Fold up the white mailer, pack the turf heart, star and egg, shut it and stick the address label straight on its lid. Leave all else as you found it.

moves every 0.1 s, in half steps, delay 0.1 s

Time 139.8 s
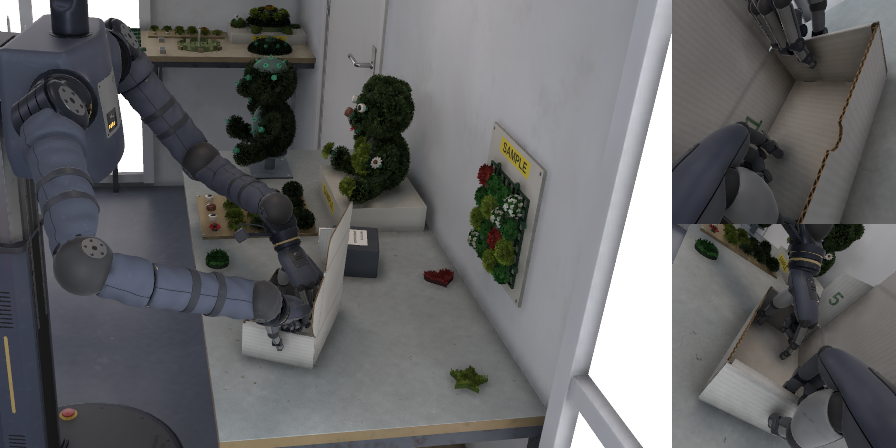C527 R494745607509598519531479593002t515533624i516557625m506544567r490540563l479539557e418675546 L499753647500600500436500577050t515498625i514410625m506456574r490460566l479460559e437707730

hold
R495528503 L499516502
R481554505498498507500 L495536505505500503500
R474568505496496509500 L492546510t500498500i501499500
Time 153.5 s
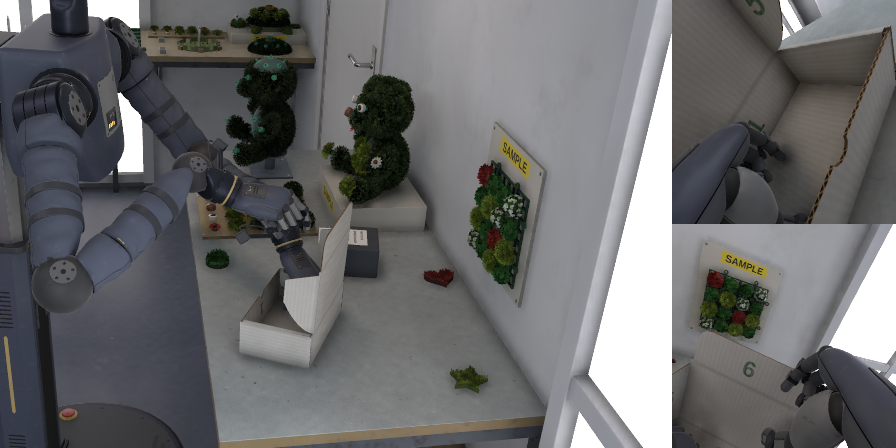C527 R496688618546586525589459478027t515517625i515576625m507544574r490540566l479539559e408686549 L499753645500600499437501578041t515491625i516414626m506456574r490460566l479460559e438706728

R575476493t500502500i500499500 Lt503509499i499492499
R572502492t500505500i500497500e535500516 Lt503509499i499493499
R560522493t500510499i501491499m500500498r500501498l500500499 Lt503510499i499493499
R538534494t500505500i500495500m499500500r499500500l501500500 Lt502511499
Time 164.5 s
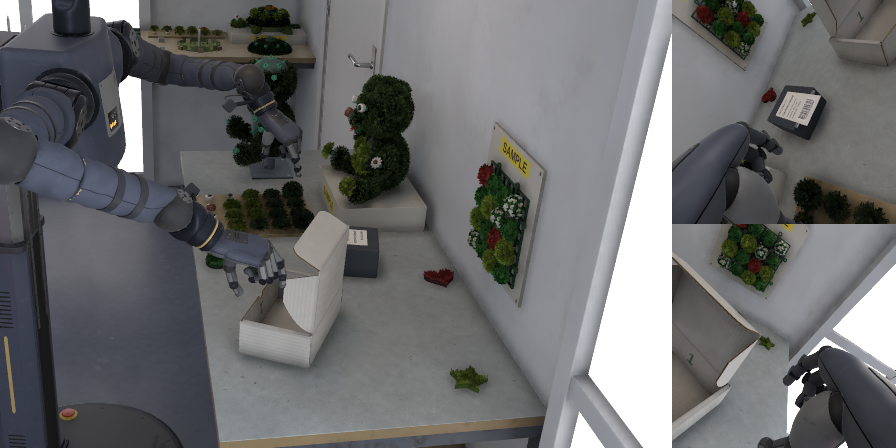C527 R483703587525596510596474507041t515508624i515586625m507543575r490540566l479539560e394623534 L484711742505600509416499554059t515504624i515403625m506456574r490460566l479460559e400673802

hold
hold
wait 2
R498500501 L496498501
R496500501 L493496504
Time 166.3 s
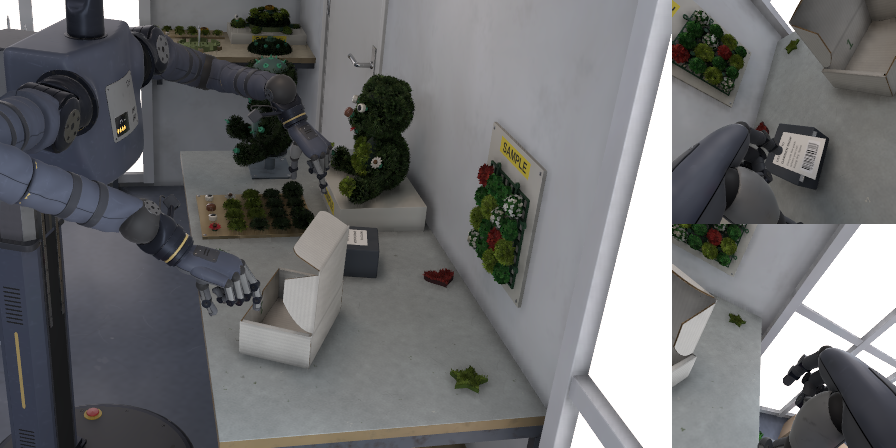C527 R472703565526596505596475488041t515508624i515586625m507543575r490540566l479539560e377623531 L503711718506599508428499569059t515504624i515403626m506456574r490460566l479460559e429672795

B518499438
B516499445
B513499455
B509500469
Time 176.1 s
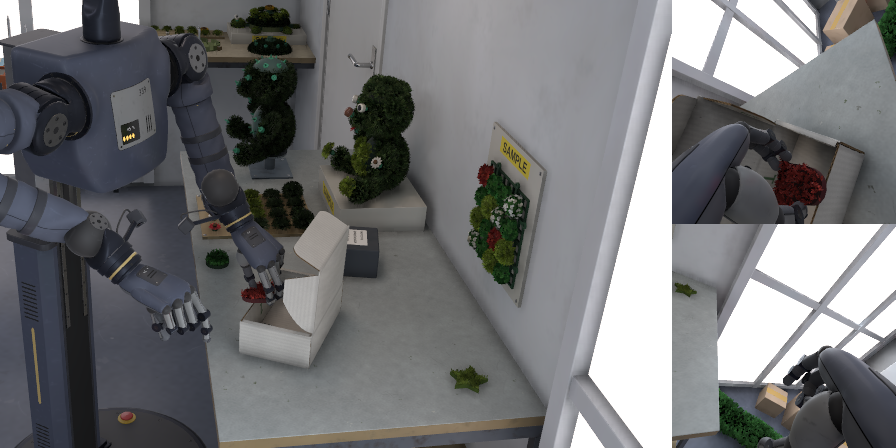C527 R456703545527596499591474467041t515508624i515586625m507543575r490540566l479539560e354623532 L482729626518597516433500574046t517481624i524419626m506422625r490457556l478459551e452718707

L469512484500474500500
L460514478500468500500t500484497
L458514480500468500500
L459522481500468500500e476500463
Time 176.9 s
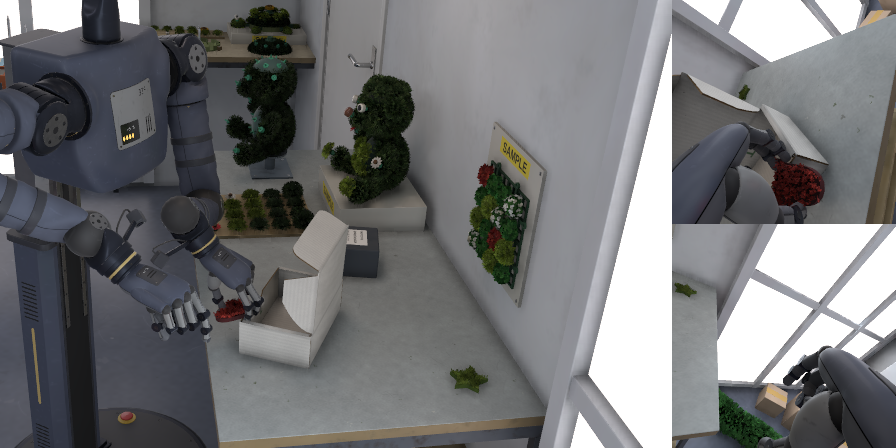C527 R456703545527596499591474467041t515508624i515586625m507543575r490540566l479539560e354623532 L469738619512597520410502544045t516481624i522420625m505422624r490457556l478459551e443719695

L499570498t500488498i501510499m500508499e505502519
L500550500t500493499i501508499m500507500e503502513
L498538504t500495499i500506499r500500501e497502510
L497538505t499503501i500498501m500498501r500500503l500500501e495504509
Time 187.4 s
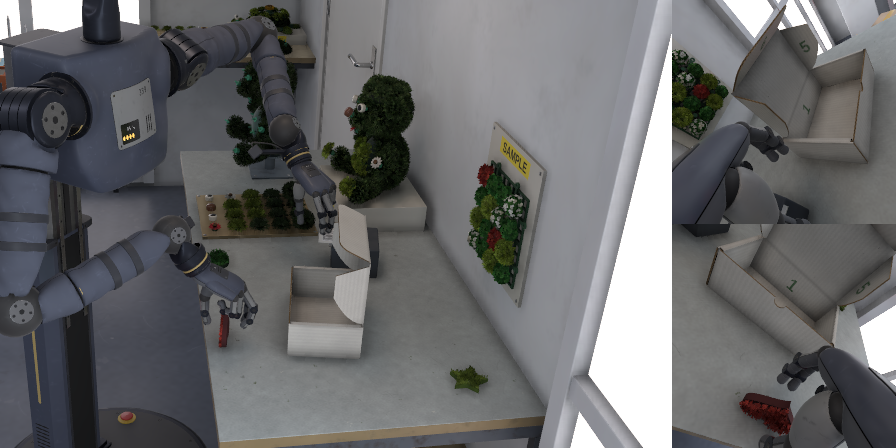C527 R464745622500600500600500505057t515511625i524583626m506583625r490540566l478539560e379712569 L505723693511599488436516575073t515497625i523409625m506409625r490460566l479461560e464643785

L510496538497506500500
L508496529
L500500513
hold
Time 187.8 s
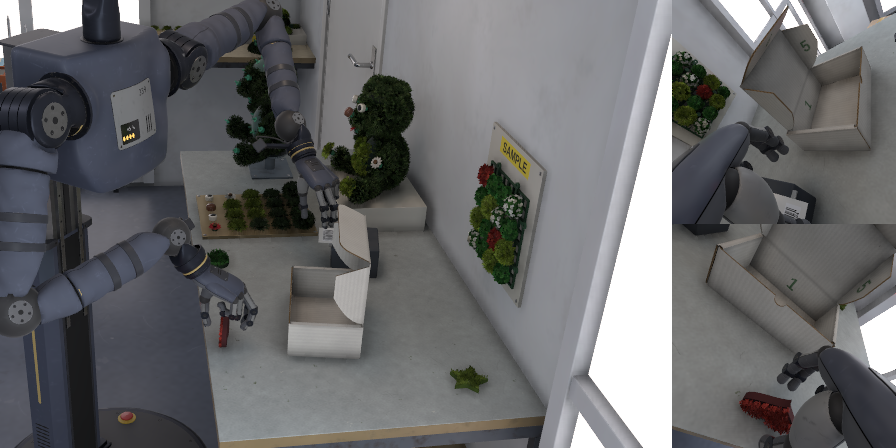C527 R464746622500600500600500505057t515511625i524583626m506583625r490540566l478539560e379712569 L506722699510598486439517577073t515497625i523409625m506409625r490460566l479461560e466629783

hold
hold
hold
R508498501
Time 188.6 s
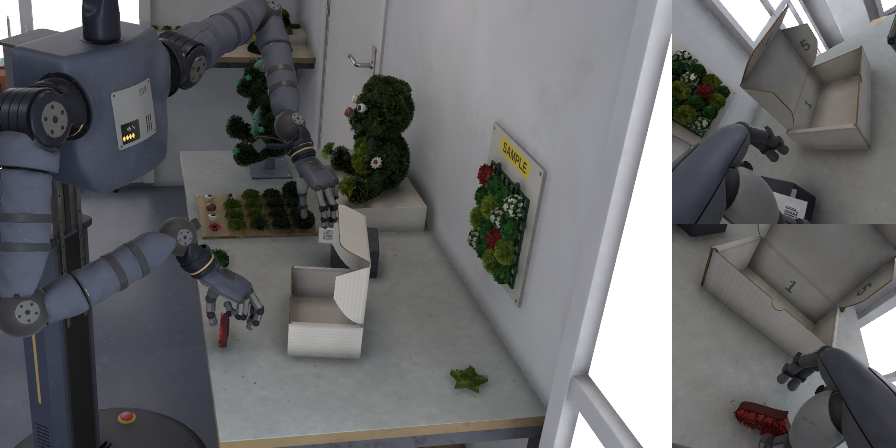C527 R468746622500600500600500505057t515511625i524583626m506583625r490540566l478539560e382713570 L506723699510599486439517577073t515497625i523409625m506409625r490460566l479461560e466629783

R516500500
R515500503
R517500502
R516500500
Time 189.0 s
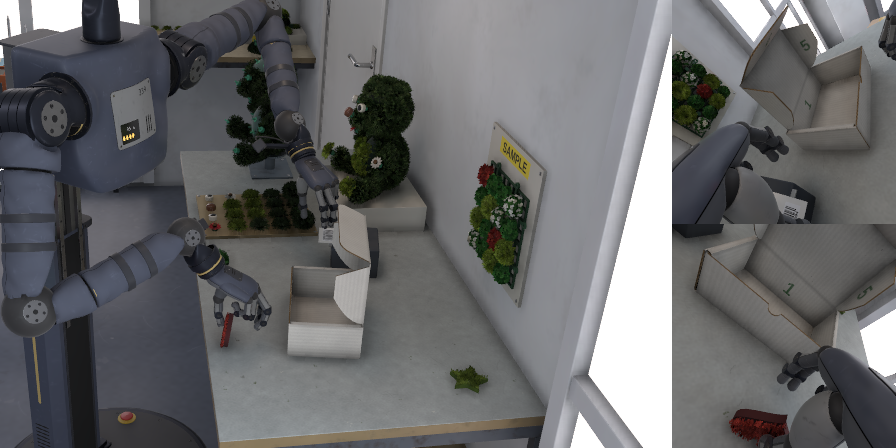C527 R471746622500600500600500505057t515510625i524583626m506583625r490540566l478539560e385713571 L506723699510599486439517577073t515497625i523409625m506409625r490460566l479461560e466629783

R516498500t500495500i500505500m500505500
R507492499t500493500i500507500m500507500
R497486500
hold
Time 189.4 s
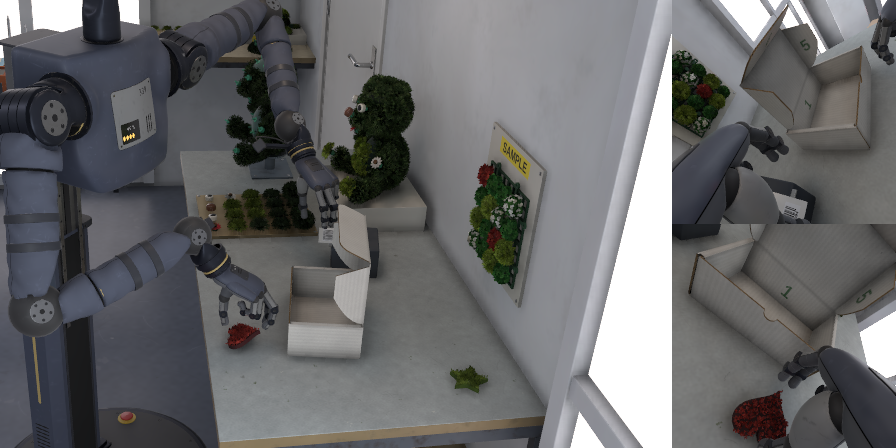C527 R474745622500600500600500505067t515506625i524588626m506588625r490540566l478539560e388713572 L506723699510599486439517577073t515497625i523409625m506409625r490460566l479461560e466629783

hold
hold
R497512500500510500500t500497500i500504500m500504500
R493524501500522500500t500495500i500505500m500505500
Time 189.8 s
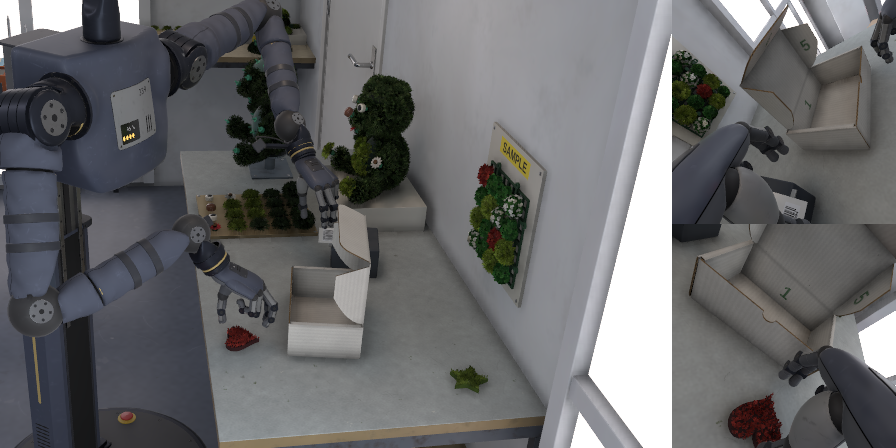C527 R473744622500600500600500504071t515504625i524590626m506590625r490540566l478539560e388713571 L506723699510599486439517577073t515497625i523409625m506409625r490460566l479461560e466629783

R493530501500522500500i500505500m500505500
R496532501500516500500
R498532501500510500500t500499500
R500530500
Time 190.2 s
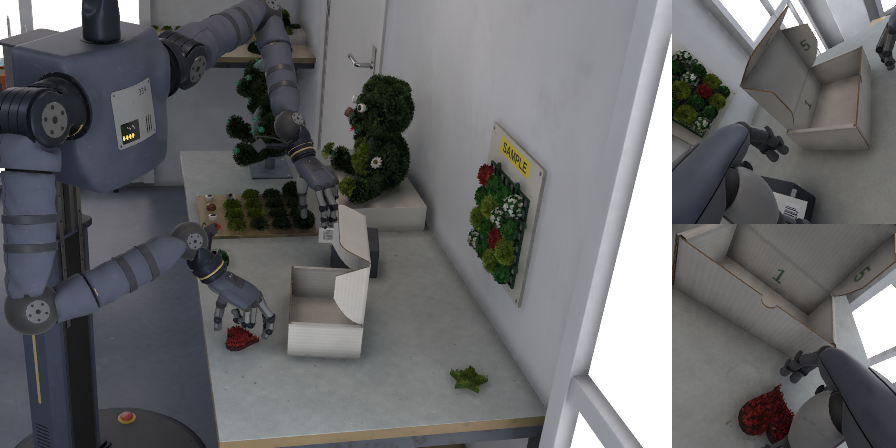C527 R472751623500600500599500490081t515499625i524595626m506595625r490540566l478539560e384716577 L506723699510599486439517577073t515497625i523409625m506409625r490460566l479461560e466629783

R500516500
hold
hold
R500500500t500503500i500497500m500496500
Ri500496500m500495500
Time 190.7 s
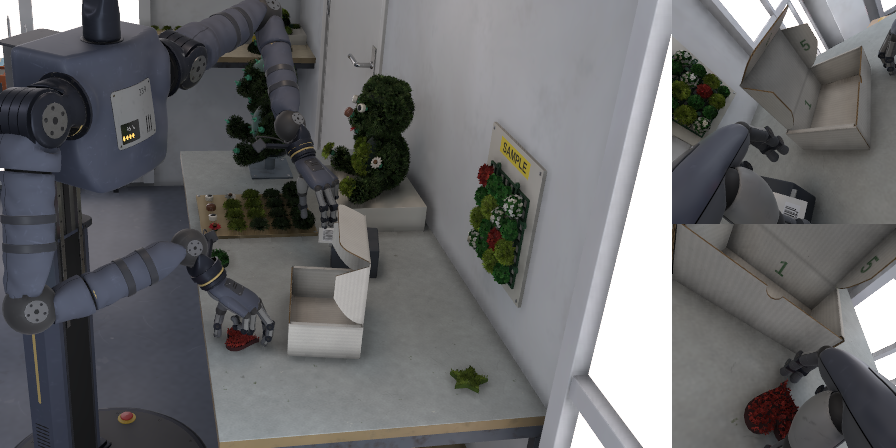C527 R472754623500600500599500489082t515498625i524595626m506595625r490540566l478539560e383716578 L506723699510599486439517577073t515497625i523409625m506409625r490460566l479461560e466629783

Rt500503500m500495500
Rt500503500i500497500m500495500
Rt500503500i500496500m500495500
Rt500503500m500495500
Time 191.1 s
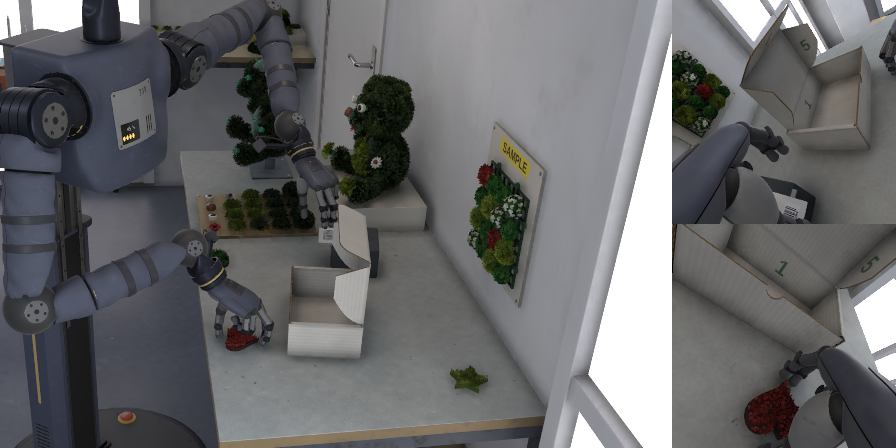C527 R472754623500600500599500489072t515503625i524591626m506589625r490540566l478539560e383716578 L506723699510599486439517577073t515497625i523409625m506409625r490460566l479461560e466629783

Rt500503500i500496500m500495500
Rt500503500i500496500m500495500
Rt500503500i500496500m500495500
Rt500503500i500496500m500495500
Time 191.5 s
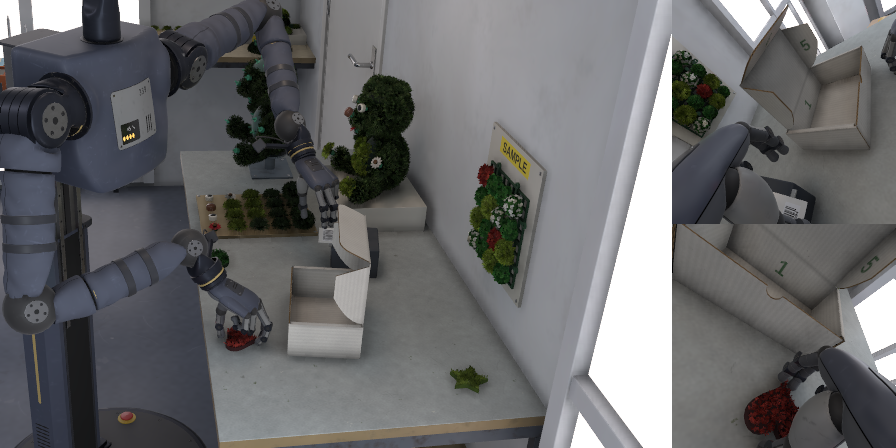C527 R472754623500600500599500489063t515506625i524586626m506583625r490540566l478539560e383716578 L506723699510599486439517577073t515497625i523409625m506409625r490460566l479461560e466629783

Rt500503500i500496500m500495500
Rt500503500i500496500m500495500
Rt500503500i500495500m500495500
Rt500504500i500495500m500495500
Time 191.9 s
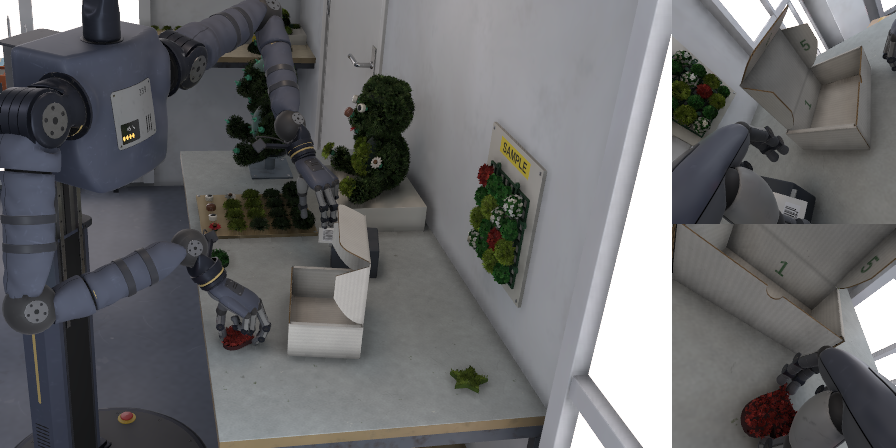C527 R472754623500600500599500489054t515509625i524581626m506577625r490540566l478539560e383716578 L506723699510599486439517577073t515497625i523409625m506409625r490460566l479461560e466629783

Rt500504500i500495500m500495500
Rt500499500i500494500m500495500
Rt500503499i500498499m500498499
Rt500511499i499496499m500497498r500500498l500500498
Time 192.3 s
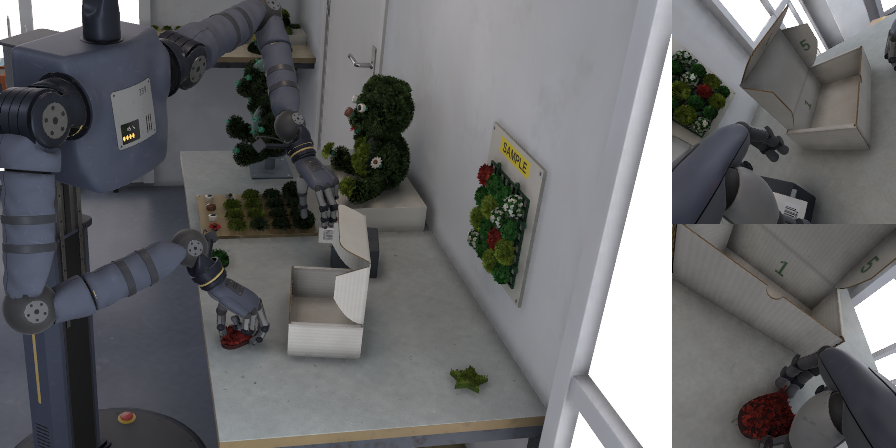C527 R472754623500600500599500489049t515509625i524576626m506572626r490540566l478539560e383716578 L506723699510599486439517577073t515497625i523409625m506409625r490460566l479461560e466629783

Rt501520498i499495499m500495498r500500497l501500497
Rt501519498i499493499m500493498
Rt501519498i499490499m500490498r500500497l501501497
Rm500489497r500500497
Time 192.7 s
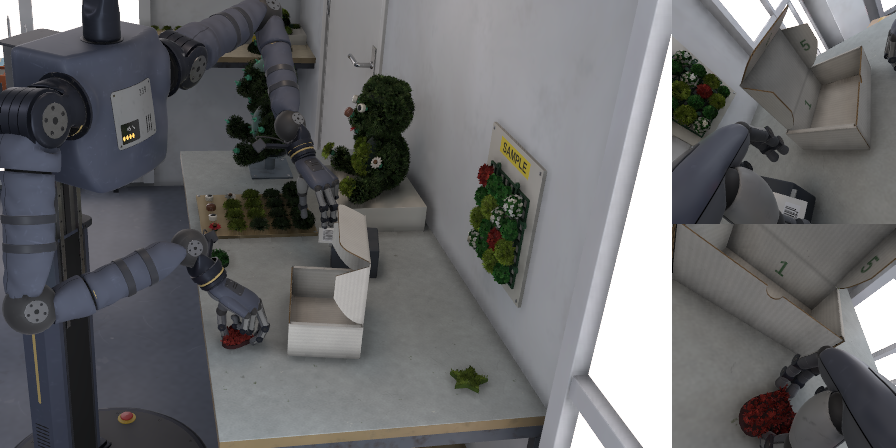C527 R472754623500600500599500489046t515513624i524576625m506573625r490540563l479539557e383716578 L506723699510599486439517577073t515497625i523409625m506409625r490460566l479461560e466629783

Rl500500498
Rr500500497l500500498
hold
R500496500r500501497l500501498e505498493
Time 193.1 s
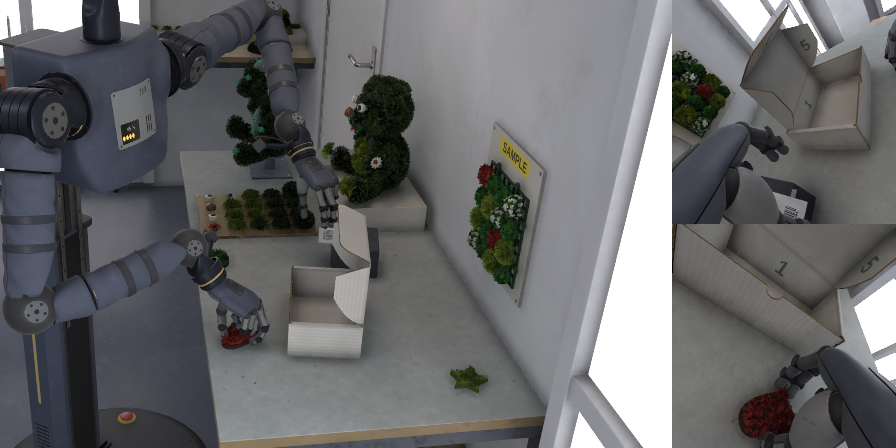C527 R472754623500600500599500489045t515513625i524575626m505572625r490540560l479540554e383716578 L506723699510599486439517577073t515497625i523409625m506409625r490460566l479461560e466629783

R500476500
R499452498
R500434500r499501499l500501498
R502424503500498500500
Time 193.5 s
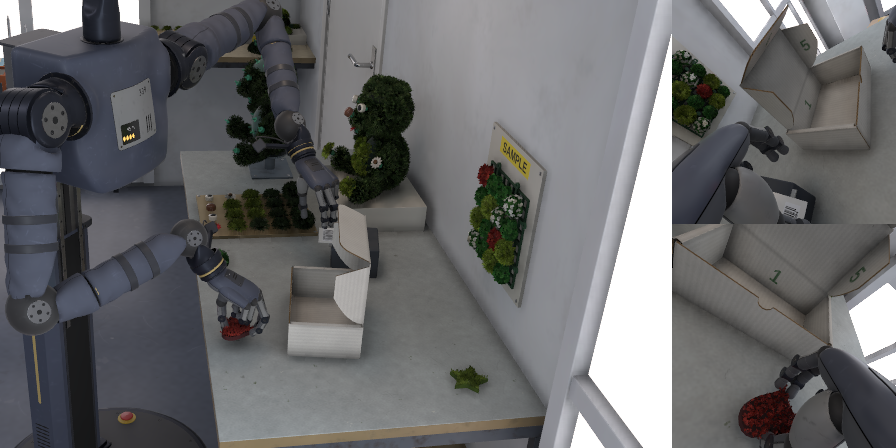C527 R472747622500600500599500489045t515513625i524575626m505572625r490541557l479541552e384716577 L506723699510599486439517577073t515497625i523409625m506409625r490460566l479461560e466629783

R514422514500490500500
R525430528498482501500m501491497r500501499
R537452540498474501500
R545474546501470502500e567488508
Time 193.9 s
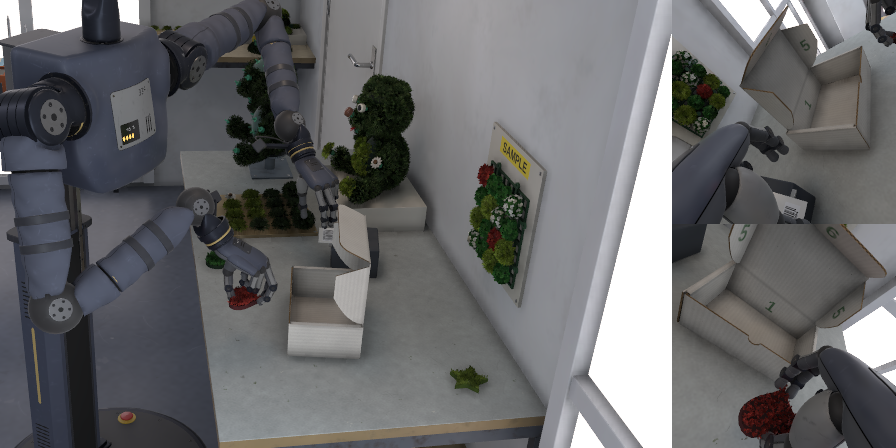C527 R476731627500600499600500499045t515513625i524575626m506572625r490542556l478542551e394715578 L506723699510599486439517577073t515497625i523409625m506409625r490460566l479461560e466629783

R547490549501468502500e562486507
R547496552500466500500
R547498552502466499500
R547498552502468499500
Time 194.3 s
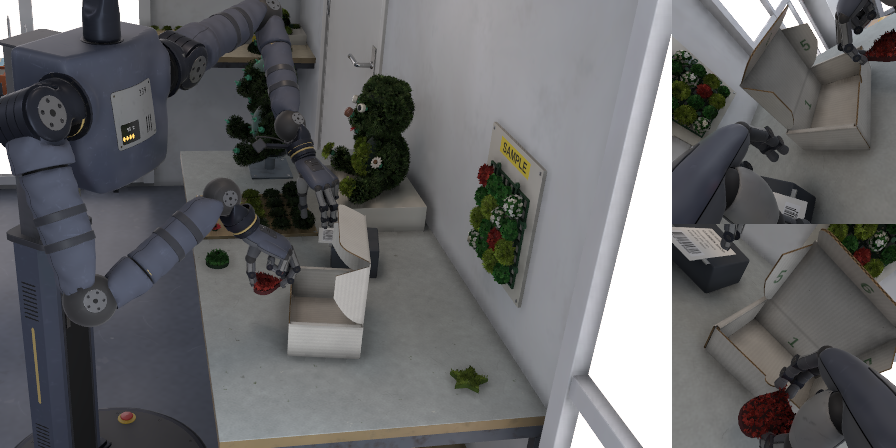C527 R486729638500600499597501524045t515513625i524575626m506572625r490542556l478542551e408712580 L506723699510599486439517577073t515497625i523409625m506409625r490460566l479461560e466628783

R547500549502468499500
R547500549502466499500
R542498546502470499500
R537498540502474499500
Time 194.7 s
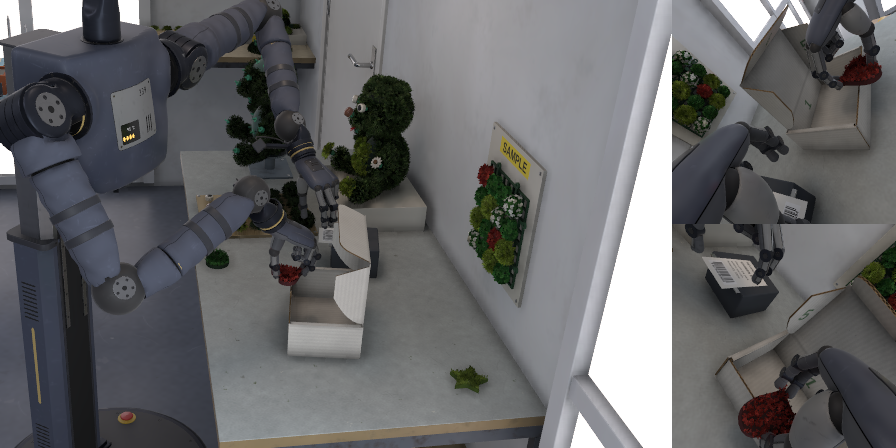C527 R497729650500600500588500548045t515513625i524575626m506572625r490542556l478542551e420708585 L506723699510599486439517577073t515497625i523409625m506409625r490460566l479461560e466628783

R522498524
R505500506500496500500
hold
hold
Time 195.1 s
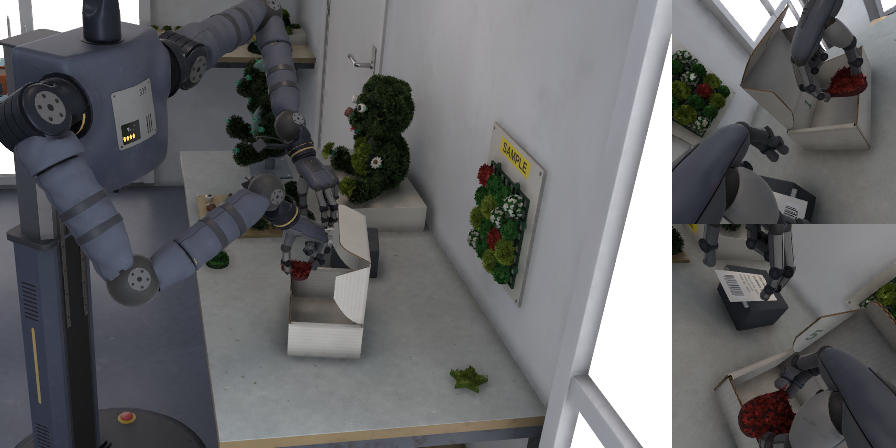C527 R501729654500600500583500555045t515513625i524575626m506572625r490542556l478542551e426705588 L506723699510599486439517577073t515497625i523409625m506409625r490460566l479461560e466629783

hold
hold
R521508501
R542518502
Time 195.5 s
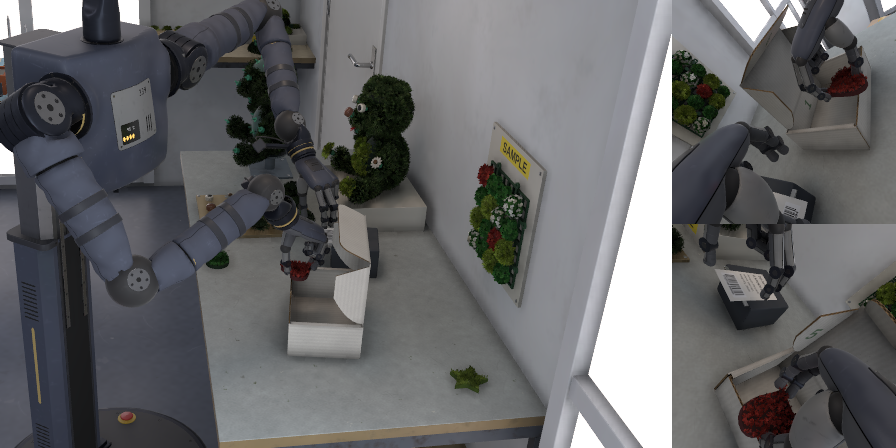C527 R501729654500600500583500555045t515513625i524575626m506572625r490542556l478542551e426705588 L506723699510599486439517577073t515497625i523409625m506409625r490460566l479461560e466629783

R552528502
R551536500
R536550500
R516562500
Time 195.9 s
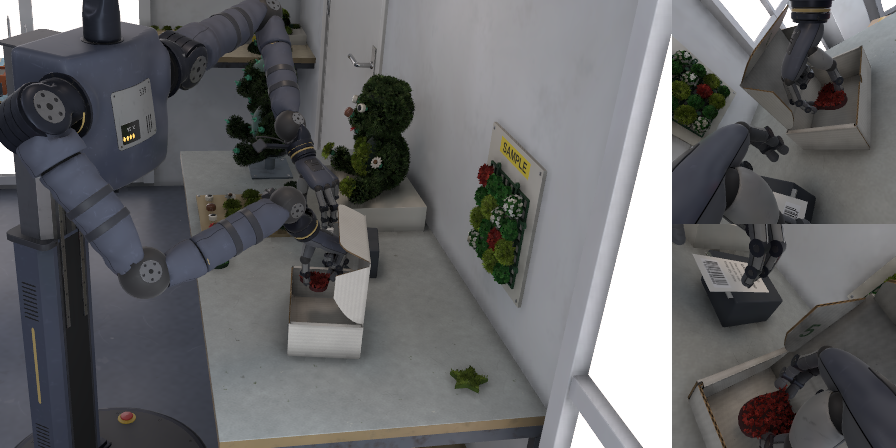C527 R512736654499600500583501555045t515513625i524575626m506572625r490542556l478542551e430703591 L506723699510599486439517577073t515497625i523409625m506409625r490460566l479461560e466629783

R503566500
R500560500
R500548500e498500494
R498534501t501514498i498493499m500493498e506492485
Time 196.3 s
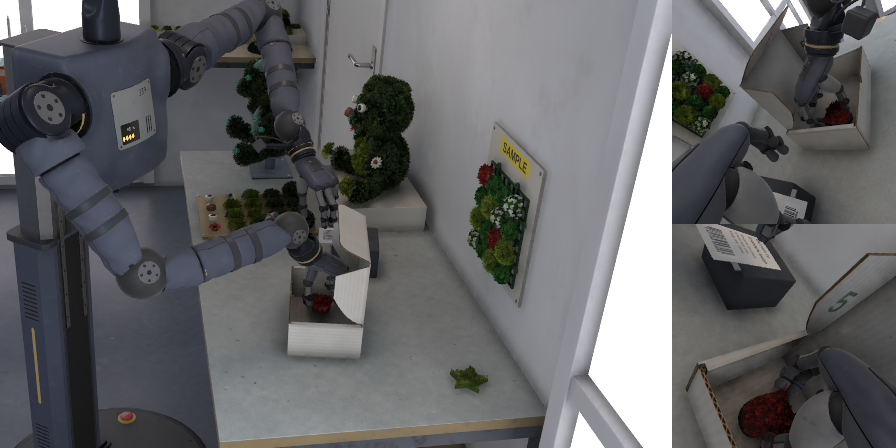C527 R513750654499600500583500555045t515513625i524575626m506572625r490542556l478542551e429705594 L506723699510599486439517577073t515497625i523409625m506409625r490460566l479461560e466628783

R499518498t500505500i499498500m500498500e504494489
Rt500499500i500501500m500501500
Rt500498500i500502500m500502500
R500500500t500497500i500503500m500503500 L500500500
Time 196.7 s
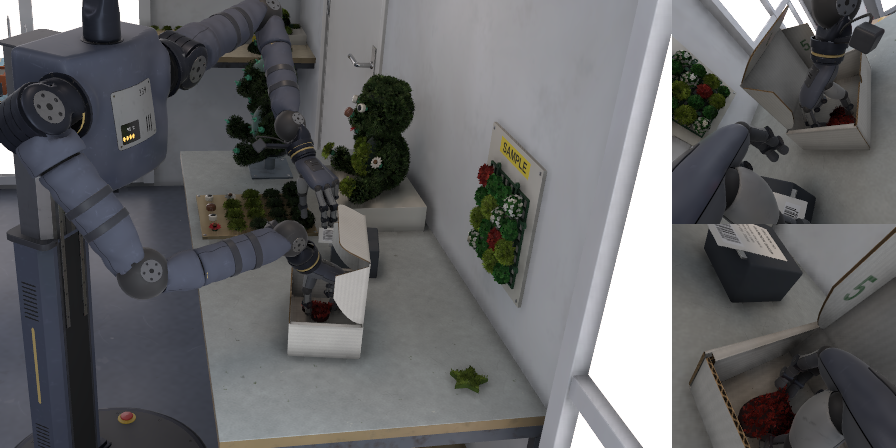C527 R513753654500600500583500555048t515511625i524576626m506573626r490542556l478542551e430704592 L506723699510599486439517577073t515497625i523409625m506409625r490460566l479461560e466628783

Rt500496500i500504500m500504500
Rt500496500i500507500m500510500r500500503l500498504
Rt500499500i500505500m500508500r500499504l500499503
Rt500503500i499502500m500505500r500500505l501498506
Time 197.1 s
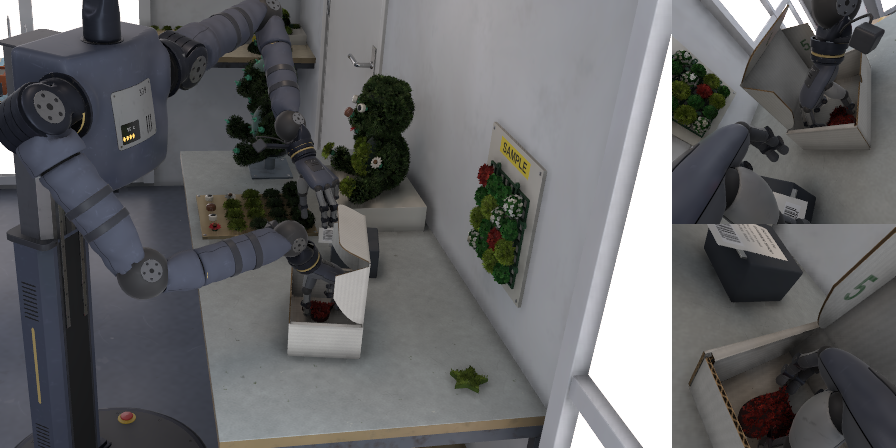C527 R513753654500600500583500555059t515507625i524582626m506580626r490542558l478541553e430704592 L506723699510599486439517577073t515497625i523409625m506409625r490460566l479461560e466629783

Rr500500504
Rr500500504l500500503
Rr500500502l500500502
Rr500500502l500500502
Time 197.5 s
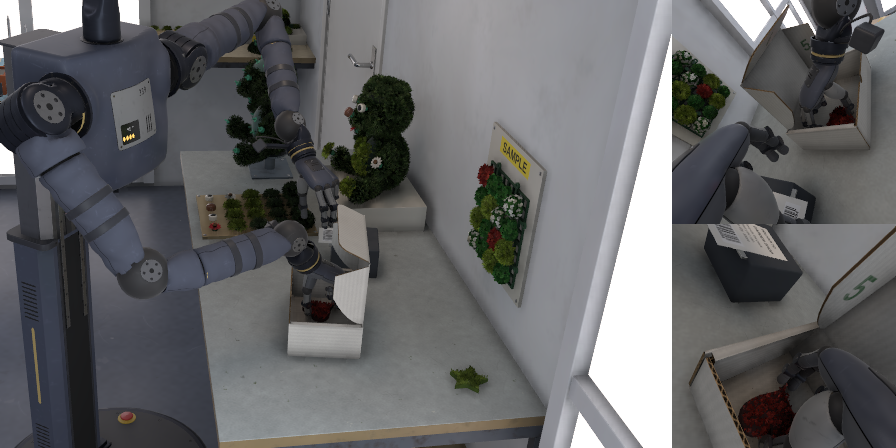C527 R513753654500600500583500555057t516510625i524583626m506583626r490542563l478540557e430704592 L506723699510599486439517577073t515497625i523409625m506409625r490460566l479461560e466629783

R500494500
R500472500r500499501
R499444498r500499501
R493422498
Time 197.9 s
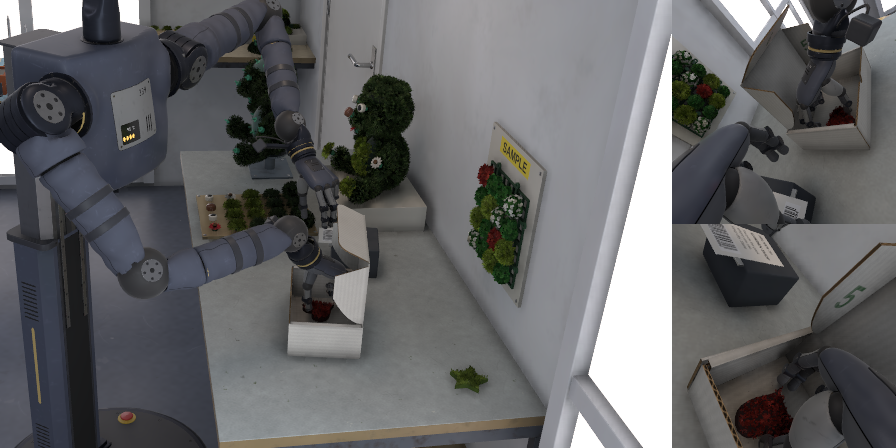C527 R513749654500600500583500555057t516510625i524583626m506583626r490541565l478539559e430703592 L506723699510599486439517577073t515497625i523409625m506409625r490460566l479461560e466629783

R482412499r500499501
R452424497
R425446486500502500500
R422466457500510500500
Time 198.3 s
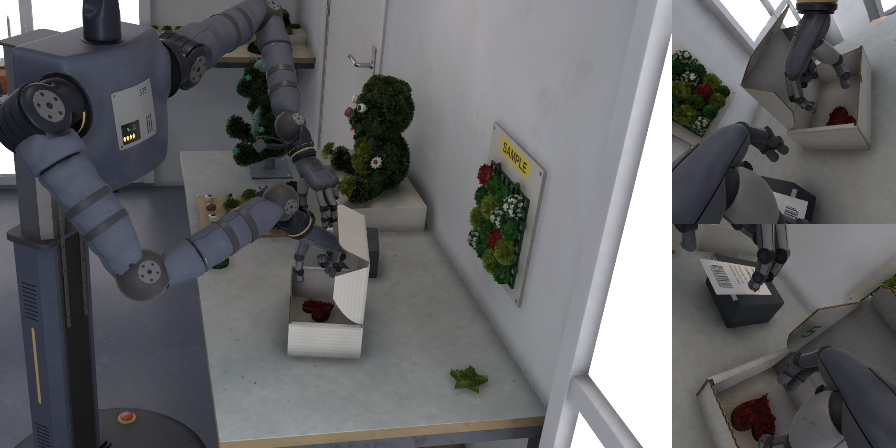C527 R506732654500600500583500555057t516510625i524583626m506583626r490540566l478539559e430702587 L506723699510599486439517577073t515497625i523409625m506409625r490460566l479461560e466629783

R434482427500518500500t499499500i500501500m500501500
R449492407500522503500
R460498402500526503500i500502500m500502500
R466498399498526501500t500499500
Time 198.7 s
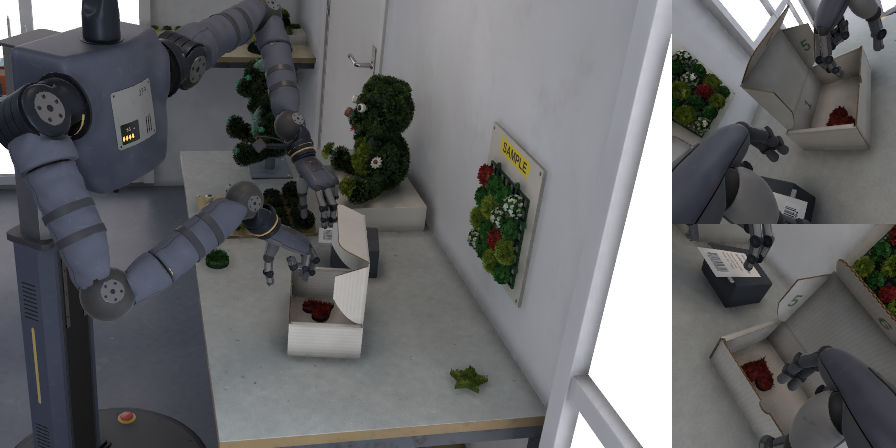C527 R493728637501600500590499543058t515510625i524583626m506584626r490540566l478539559e418705575 L506723699510599486439517577073t515497625i523409625m506409625r490460566l479461560e466629783

R465498398498526501500t500498500i500502500
R465496398500526500500
R465496398500526500500m500501500e434482443
R465498398501526502500
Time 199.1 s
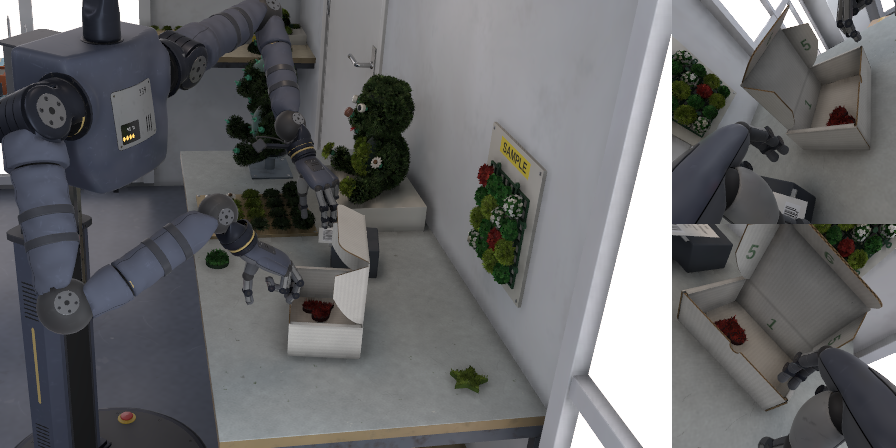C527 R485727615501600500597499524062t515508625i524585626m506585626r490540566l478539559e403705563 L506723699510599486439517577073t515497625i523409625m506409625r490460566l479461560e466629783

R466498399501526502500t500498500i500501500m500502500 L498500497
R466496399498526501500 L487502480502498499500
R465496402498526501500i500502500m500502500 L473506460503496500500
R470498414500522500500 L469508451502494503500
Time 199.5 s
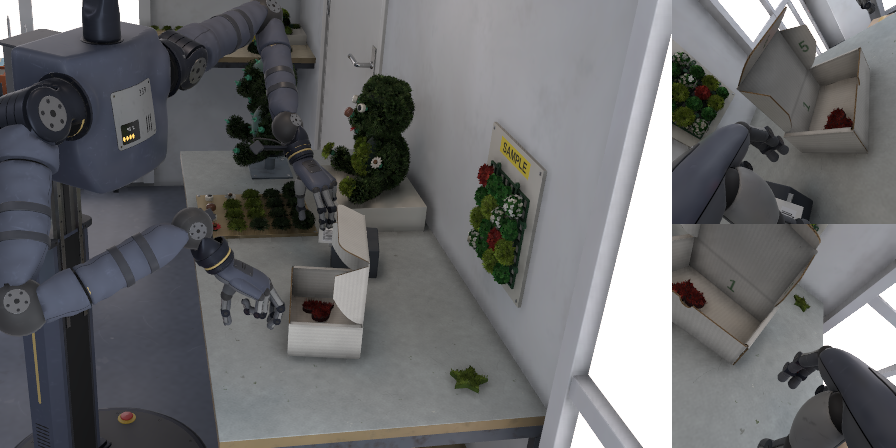C527 R477726592500600500600500504064t515507625i524586626m506587625r490540566l478539559e388699551 L504723696511599487438517577073t515497625i523409625m506409625r490460566l479461560e466630783

R474498426500520500500 L467508452502492503500e451644519
R475496430498518501500t500499500i500501500m500501500 L461508452504494505500t500501500m500499500e447656504
R470496421498520501500 L455508434504496505500e463666473
R468498405500524500500t500498500i500502500m500502500 L449512423505492503500i500499500e474666444
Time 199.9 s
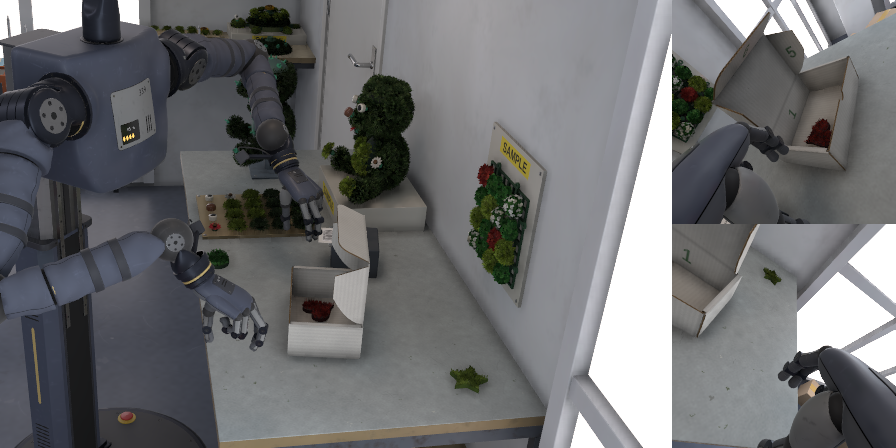C527 R471725575500600500599500488066t515506625i524588626m506588625r490540566l478539559e376693545 L496725685508599490434513574074t515497625i523409625m506409625r490460566l479461560e459658785

R466498397500526500500m500501500 L447510417505492503500e479656422
R465496395500528500500t500498500m500502500 L447510417505492503500t500501500m500499500e484638406
R464496401500526500500m500501500 L446512420507490505500e486622396
R465496402498526501500t500498500i500501500m500501500 L445510421505490506500i500499500e484606387
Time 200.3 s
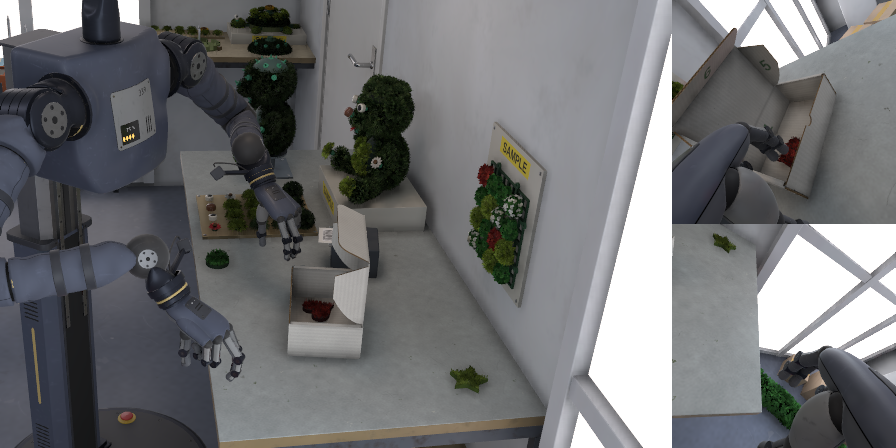C527 R463725553500600500595500469070t515504625i524589626m506590625r490540566l478539559e364682539 L484728667506600494429508570075t514498625i524408625m506408625r490460566l479461560e454692769

R466496399498526501500m500501500 L445512421504490505500e480588385
R465496398500526500500t500498500i500502500m500502500 L446512420505490503500t501501500m500499500
R465496398500526500500 L444516427504492505500
R466496399500526500500i500502500 L440522441504492505500
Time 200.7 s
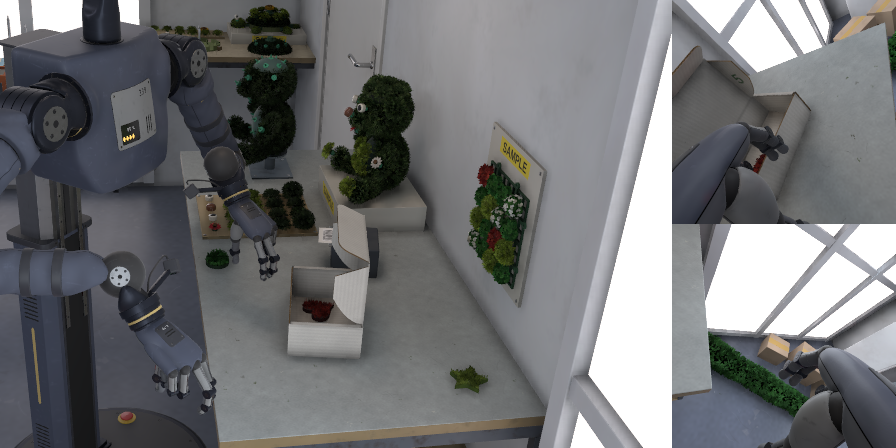C527 R456724530500600500587500450073t515503625i524591626m506591625r490540566l478539559e355671536 L472730649502600498424503564077t515499625i524407625m506407625r490460566l479461560e450712744

R465496402499526498500 L441534471
R465496402497526500500t500499500m500501500 L445542498501498502500
R465494402498526501500 L453542515
R467494404500526500500t500498500i500501500m500502500 L461536518
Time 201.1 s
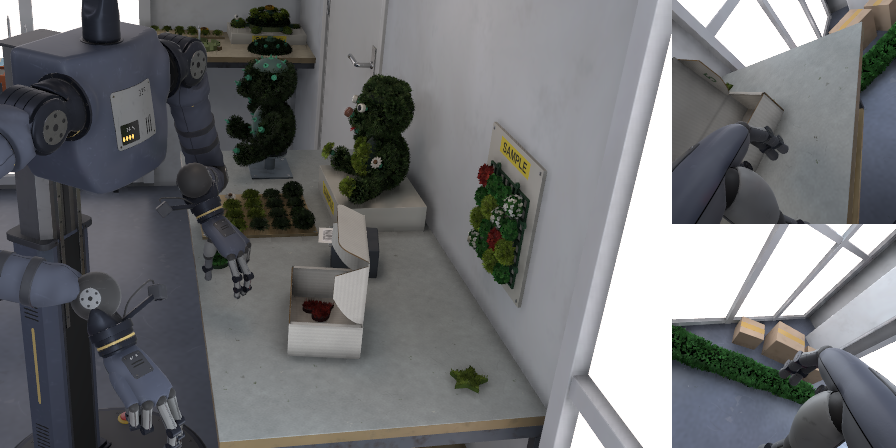C527 R448723508500600500575500434075t515502625i524592626m506592625r490540566l478539559e351661534 L459738644500600500421500562077t515499625i524407625m506407625r490460566l479461560e440718735

R471496416500522500500m500501500 L479522512
R476498435498518501500
R489500463 L500500500
R497500490
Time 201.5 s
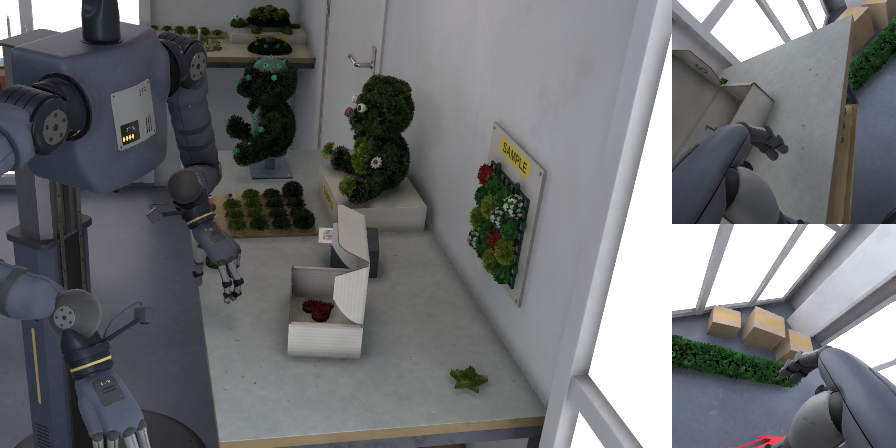C527 R442722491500600500564500423078t515500625i524593626m506593625r490540566l478539559e350659533 L455742646500600500421500562077t515499625i524407625m506407625r490460566l479461560e436717739

R501500502500500500500
R500498503
hold
R500500500
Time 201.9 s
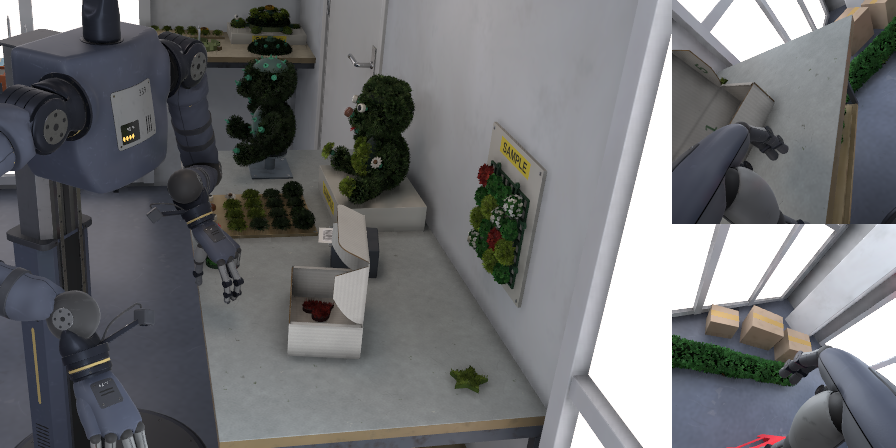C527 R442722491500600500564500423078t515500625i524593626m506593625r490540566l478539559e351659533 L455742646500600500421500562077t515499625i524407625m506407625r490460566l479461560e436717739

hold
hold
B500500503
B500500510
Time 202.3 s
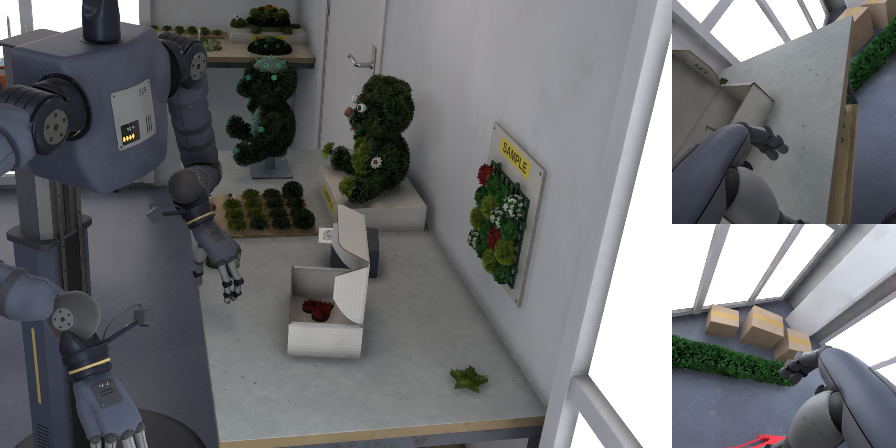C527 R442722491500600500564500423078t515500625i524593626m506593625r490540566l478539559e351659533 L455742646500600500421500562077t515499625i524407625m506407625r490460566l479461560e436717739

B500500522
R503500500 B500500533
B500500543
R502500503 B500500552
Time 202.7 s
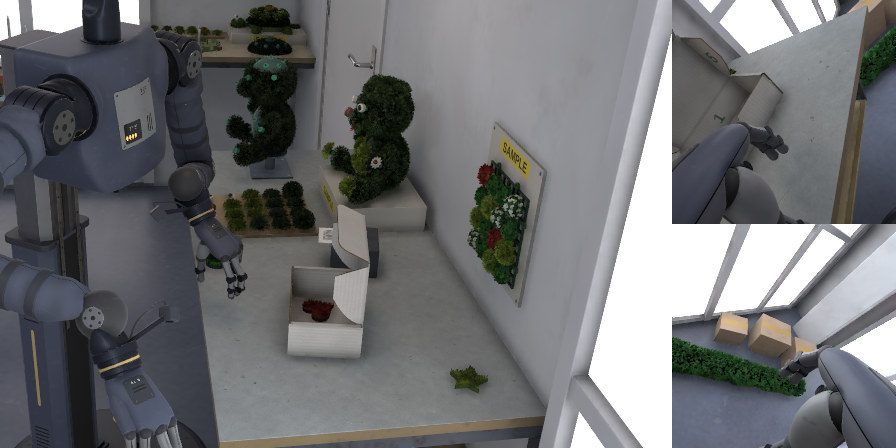C527 R456723495500600500570500428078t515500625i524593626m506593625r490540566l478539559e359659532 L457742651500600500417500556077t515499625i524407625m506407625r490460566l479461560e432717742

L501500502 B500500560
R501498502 B500500566
R503498501 L499500503 B500500571
B500500575
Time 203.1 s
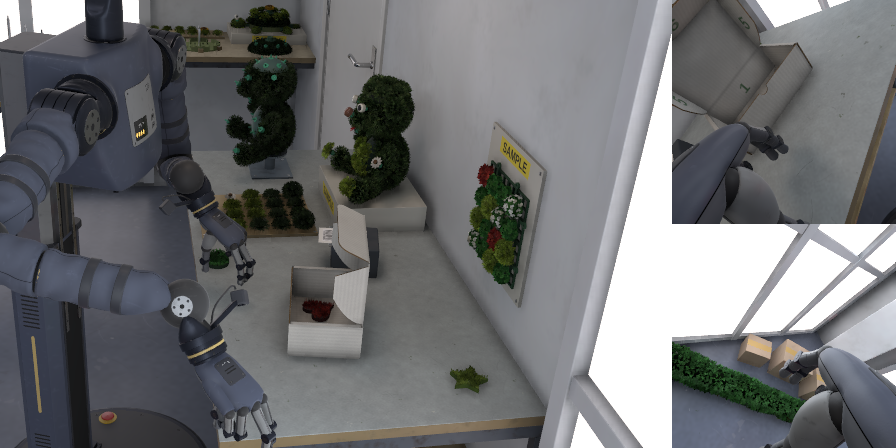C527 R487722512500600500582500443078t515500625i524593626m506593625r490540566l478539559e384660529 L459742665500600500408500539077t515499625i524407625m506407625r490460566l479461560e418717749

B500500577
B500500577
B500500576
B500500573
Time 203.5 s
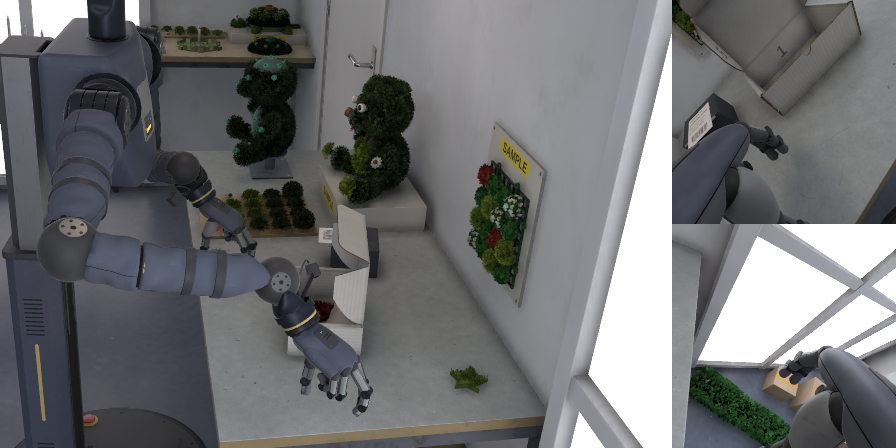C527 R521723540500600500593500464078t515500625i524593626m506593625r490540566l478539559e416660532 L457742682500600500401500516077t515499625i524407625m506407625r490460566l479461560e398717754

B500500568
L500500500 B500500561
B500500554
R498500498 B500500546
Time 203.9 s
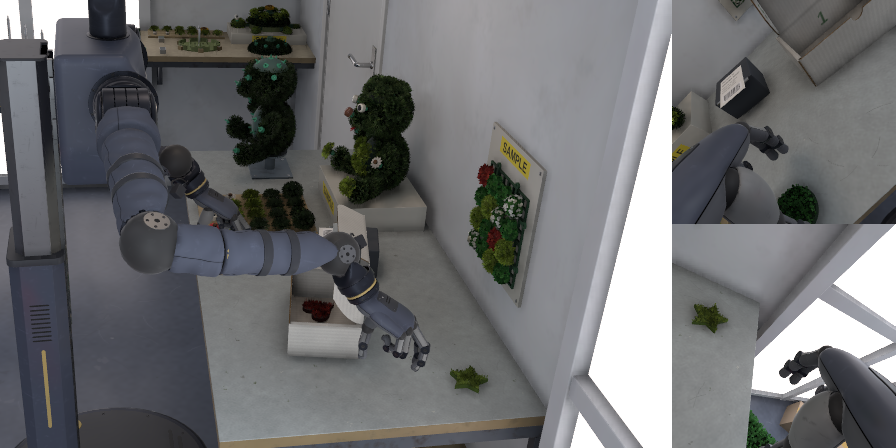C527 R544722569500600500599500483078t515500625i524593626m506593625r490540566l478539559e444660541 L453742696500600500400500496077t515499625i524407625m506407625r490460566l479461560e379717754

B500500536
B500500525
R498500498 L500500498 B500500514
R499500496
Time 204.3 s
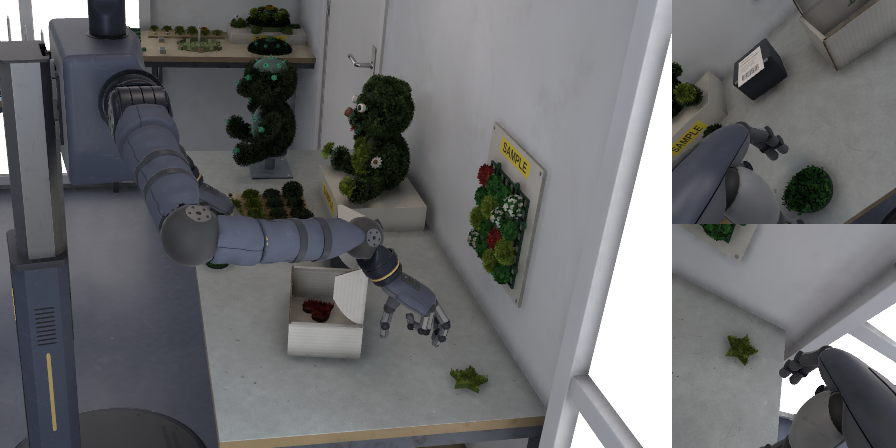C527 R553722586500600500600500493078t515500625i524593626m506593625r490540566l478539559e458660548 L449742702500600500401500486077t515499625i524407625m506407625r490460566l479461560e369717753

hold
hold
hold
hold
R520508505500506500500i500501500m500499500 L502518500500506500500
